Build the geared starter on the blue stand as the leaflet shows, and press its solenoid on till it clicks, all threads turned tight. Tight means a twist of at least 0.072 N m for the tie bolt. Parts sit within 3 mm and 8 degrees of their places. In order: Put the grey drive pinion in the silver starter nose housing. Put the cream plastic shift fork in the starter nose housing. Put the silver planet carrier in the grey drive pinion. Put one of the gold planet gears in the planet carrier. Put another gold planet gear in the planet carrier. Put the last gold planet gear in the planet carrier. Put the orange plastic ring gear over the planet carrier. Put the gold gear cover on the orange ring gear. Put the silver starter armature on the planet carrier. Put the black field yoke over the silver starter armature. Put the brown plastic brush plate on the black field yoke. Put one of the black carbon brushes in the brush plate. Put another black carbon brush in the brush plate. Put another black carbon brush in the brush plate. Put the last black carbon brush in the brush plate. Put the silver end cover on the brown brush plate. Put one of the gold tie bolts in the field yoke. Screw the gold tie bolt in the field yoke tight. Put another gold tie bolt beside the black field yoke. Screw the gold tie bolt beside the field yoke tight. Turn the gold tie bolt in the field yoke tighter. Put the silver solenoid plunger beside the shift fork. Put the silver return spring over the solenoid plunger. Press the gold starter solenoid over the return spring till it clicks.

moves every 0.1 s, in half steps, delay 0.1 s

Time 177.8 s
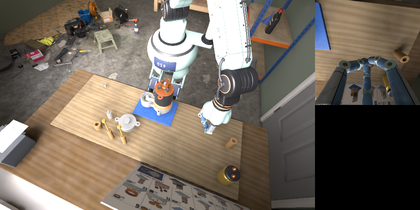C555 R555631324500600499563499422003t500492645i510504646m490504646e537522393

R434434561502598499500
R434434561502598499500
R434436560502598499500t500501500i487499494
R434436560502598499500m513499494
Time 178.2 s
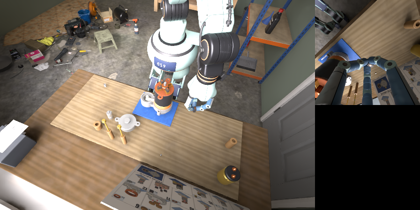C555 R541616338500600499494499400003t500492644i510504646m490505646e529508408

R433436562502600499500
R434438561504598498500i486499493
R437444558504592498500
R445456551503582501500t500500499
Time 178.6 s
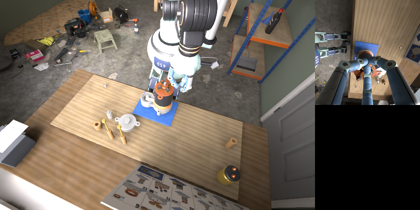C555 R528604349501600499435500424004t500493645i510505646m490505646e523499425

R464482534503556501500
R483504516503526501500
R493508503501510502500t500504498i490495494m510495494
hold
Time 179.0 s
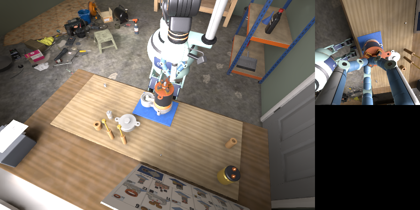C555 R520600357500600500409500459004t500492644i510505646m490505646e522496434

hold
Ri489497495
Rm511497495
hold
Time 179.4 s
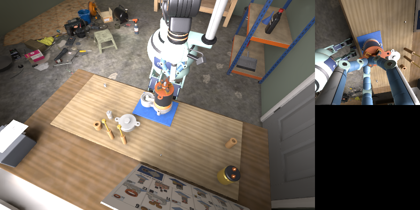C555 R520600357500600499408500460003t500493644i510504646m490504645e522496434

hold
R507506501497500508500
R512514502493500516500
R510520503493500514500
